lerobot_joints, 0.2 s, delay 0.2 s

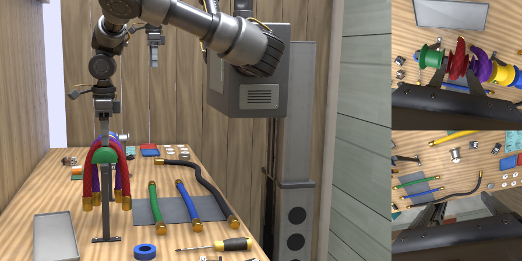R joints 3 140 15 138 -55 42 157, 307 -386 1264, 0 0 -100, 0 -100 0, 110. L joints 114 13 -120 110 -60 15 5, 480 112 1064, 0 0 -100, 1 -100 0, 48. Torso joints 826. Base. Camera 419 1369 1317, -16 -97 -18, -99 16 1
{"right_j1.pos": 3.4, "right_j2.pos": 139.8, "right_j3.pos": 14.8, "right_j4.pos": 138.2, "right_j5.pos": -55.3, "right_j6.pos": 42.3, "right_j7.pos": 157.4, "right_grip.pos": 100, "left_j1.pos": 114.4, "left_j2.pos": 13.0, "left_j3.pos": -119.5, "left_j4.pos": 109.8, "left_j5.pos": -60.0, "left_j6.pos": 14.8, "left_j7.pos": 5.4, "left_grip.pos": 44, "t1.pos": 825.7, "forward.pos": 0.0, "left.pos": 0.0, "turn_left.pos": 0.0}

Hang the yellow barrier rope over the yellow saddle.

{"right_j1.pos": 3.4, "right_j2.pos": 139.8, "right_j3.pos": 14.8, "right_j4.pos": 138.2, "right_j5.pos": -55.3, "right_j6.pos": 42.3, "right_j7.pos": 157.4, "right_grip.pos": 100, "left_j1.pos": 119.8, "left_j2.pos": 14.1, "left_j3.pos": -116.5, "left_j4.pos": 110.0, "left_j5.pos": -62.6, "left_j6.pos": 20.9, "left_j7.pos": 5.1, "left_grip.pos": 44, "t1.pos": 825.7, "forward.pos": 0.0, "left.pos": 0.0, "turn_left.pos": 0.0}
